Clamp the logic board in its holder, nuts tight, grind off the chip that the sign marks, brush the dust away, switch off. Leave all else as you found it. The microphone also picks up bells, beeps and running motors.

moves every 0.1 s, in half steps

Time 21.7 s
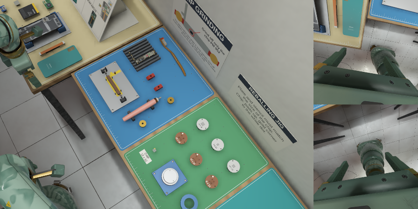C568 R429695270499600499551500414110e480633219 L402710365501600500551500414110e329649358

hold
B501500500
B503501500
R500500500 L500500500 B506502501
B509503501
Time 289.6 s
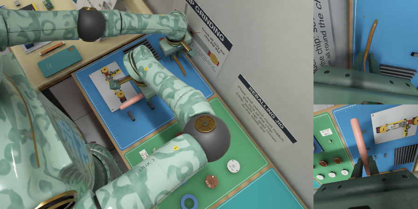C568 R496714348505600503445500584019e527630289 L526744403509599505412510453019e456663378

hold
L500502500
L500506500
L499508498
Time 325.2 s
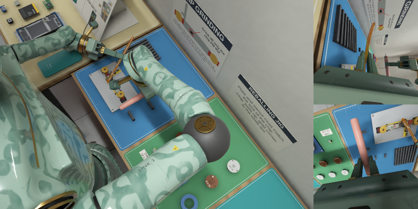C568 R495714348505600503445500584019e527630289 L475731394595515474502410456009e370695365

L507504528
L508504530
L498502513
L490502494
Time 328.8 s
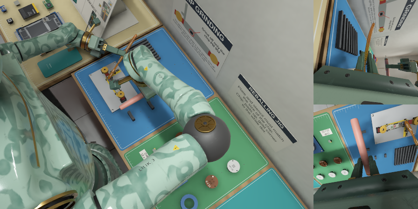C568 R496714348505600503445500584019e527630289 L476731397595515474503410456009e373695368

L483500482
L480502481
L490504499
L503504517
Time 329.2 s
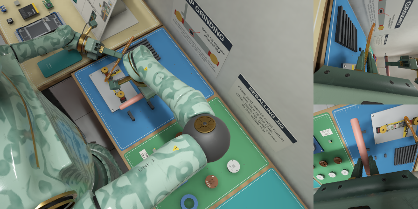C568 R495714348505600503445500584019e527630289 L474731395595516474502410456009e370695365

L511502528
L513498527
L504490507
L497480483e479494496
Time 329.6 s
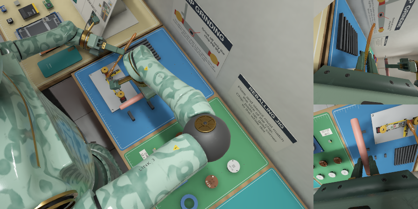C568 R496714348505600503445500584019e527630289 L476730398595516474503411455009e372695368

L510484460
L525492447
L524498461
hold
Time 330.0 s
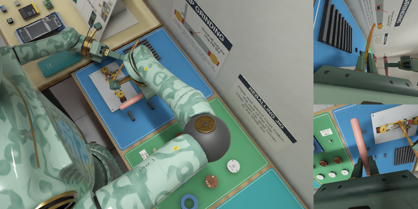C568 R496714348505600503445500584019e527630289 L479728390595516474502411454009e370696365

hold
hold
hold
hold
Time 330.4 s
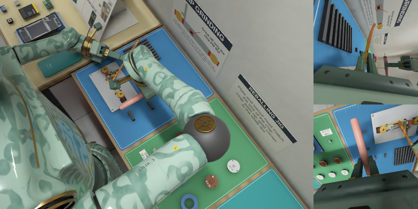C568 R496714348505600503445500584019e527630289 L479728390595516474502411454009e371696365

hold
hold
hold
hold
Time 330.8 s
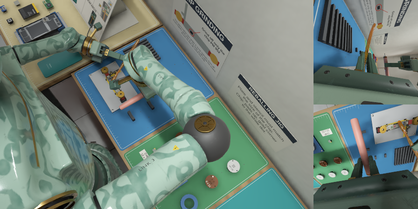C568 R496714348505600503445500584019e527630289 L479728390595516474502411454009e371696365

hold
hold
hold
hold
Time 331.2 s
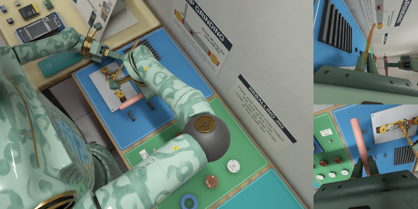C568 R496714348505600503445500584019e527630289 L479728390595516474502411454009e371696365

L507508492506500499500
L517516489510500497500
L518514499
L512508514
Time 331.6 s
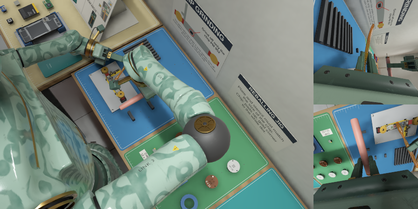C568 R495714347505600504445500584019e527630289 L482730389595515474501412452009e373697364

L500502509
L488502495
L481502486
L480504484
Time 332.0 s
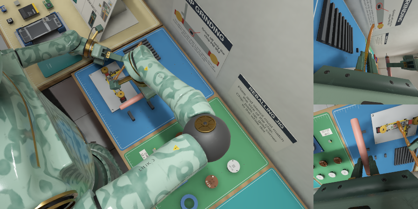C568 R496714348505600503445500584019e527630289 L480730388596515475502412452009e372697363

L489504497
L501504513504502500500
L510502526
L512502530
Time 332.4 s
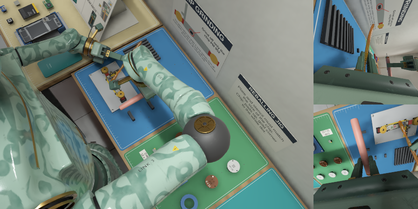C568 R495714348505600503445500584019e527630289 L480730391595516474501412452009e373697364

L502502512
L488502495
L480502484
L479504482
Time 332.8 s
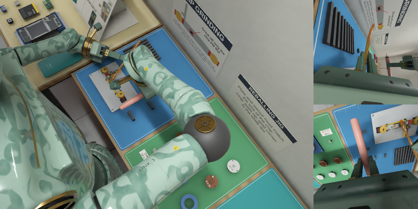C568 R496714348505600503445500584019e527630289 L479730391596515475502413452009e372696364

L491504496
L503504514
L511502528
L512502530
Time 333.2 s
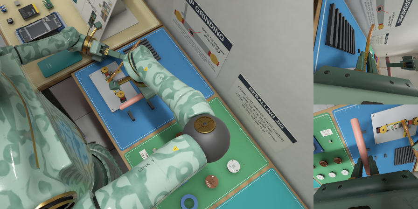C568 R495714348505600503445500584019e527630289 L479730393595516474501412452009e372696365

L501502513
L488502495
L480502484
L480504484
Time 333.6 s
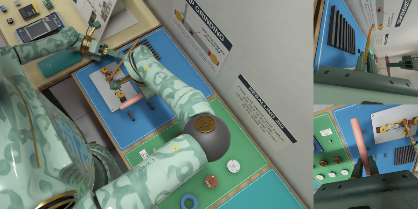C568 R496714348505600503445500584019e527630289 L477730392596515475502413451009e372696365

L490504499
L502502515
L511502528
L511502528
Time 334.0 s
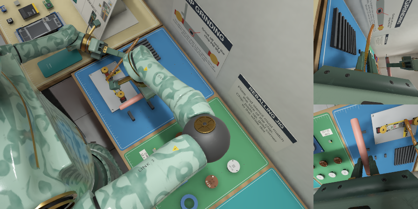C568 R495714348505600503445500584019e527630289 L478730395595515474501412452009e372696366

L501502513
L488502495
L483502482
L484502479
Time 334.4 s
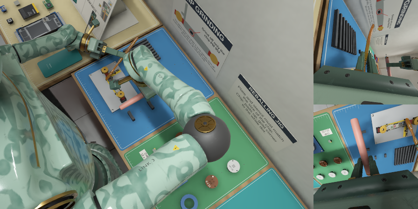C568 R496714348505600503445500584019e527630289 L476730394596515475502413452009e371696366

L495492491
L510482501
L527484483
L534494458
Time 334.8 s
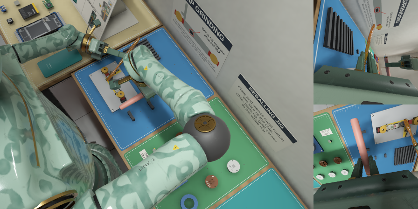C568 R496714348505600503445500584019e527630289 L479728391595516475501413450009e371696365

L523510462
L506518483
L492516490
L487508489
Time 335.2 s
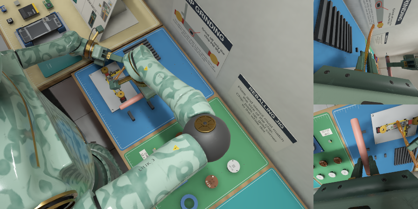C568 R496714348505600503445500584019e527630289 L481730388596515475501412452009e372697362

L492506498
L502502515
L511500528
L512502530
